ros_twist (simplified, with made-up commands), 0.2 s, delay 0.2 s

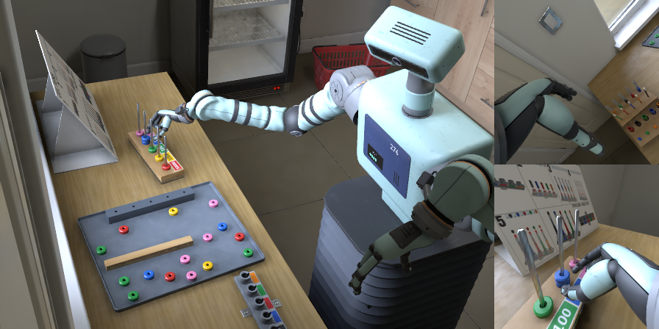R 516 -605 59, 66 15 -73, 26 -97 4, 16, tips 13 20 104, 13 59 105, 5 38 52. L 405 389 426, 0 0 -100, -100 0 0, 81, tips 13 10 103, 18 -89 104, 3 -90 105. Base. Camera 889 870 1137, -34 -71 -62, -92 39 6

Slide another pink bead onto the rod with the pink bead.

right_twist: {linear: {x: -0.083, y: 0.215, z: 0.036}, angular: {x: 0.01, y: 0.00, z: 0.19}}
right_gripper: {position: 0.020}
right_thumb: {thumb_x: 0.000, thumb_y: 0.000, thumb_z: 0.000}
right_index: {index_x: 0.000, index_y: 0.007, index_z: 0.000}
right_middle: {middle_x: 0.000, middle_y: -0.002, middle_z: 0.018}
left_twist: {linear: {x: 0.000, y: 0.002, z: -0.001}, angular: {x: 0.00, y: 0.00, z: 0.00}}
left_gripper: {position: 0.081}
left_thumb: {thumb_x: 0.000, thumb_y: 0.000, thumb_z: 0.000}
left_index: {index_x: 0.000, index_y: 0.000, index_z: 0.000}
left_middle: {middle_x: 0.000, middle_y: 0.000, middle_z: 0.000}
cmd_vel: {linear: {x: 0.000, y: 0.000}, angular: {z: 0.00}}
